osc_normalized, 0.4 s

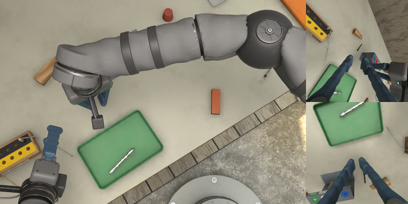R 617 59 106, 3 1 -100, 26 96 2, 12. L 598 194 172, 63 -45 -63, 19 -70 69, 24. Camera 352 106 897, 20 -19 -96, -68 -73 0

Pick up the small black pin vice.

[-0.001, 0.054, -0.317, -0.018, 0.001, 0.013, 0.81, -0.186, 0.100, 0.234, 0.104, -0.158, -0.345, 0.62]
